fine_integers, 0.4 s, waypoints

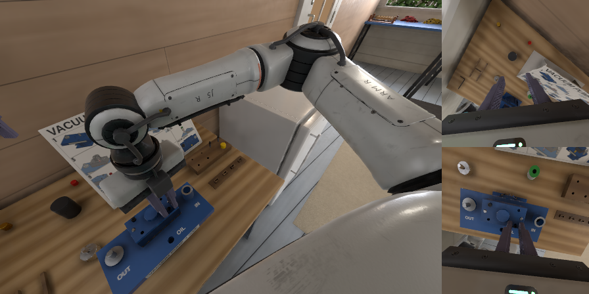R 345 12 936, 0 0 -100, 43 -90 0, 17. L 540 282 1088, 0 0 -100, 91 -41 0, 54. Base. Camera 143 -34 1311, 63 -29 -72, -42 -91 0
34500,1193,93563,30634,6869,11,1745,53959,28207,108751,26389,17019,-24,5447,0,0,0

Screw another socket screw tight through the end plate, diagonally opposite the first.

34475,1200,93541,24113,20118,22,1745,53955,28163,108740,26310,17197,1,5447,-22,-5,0
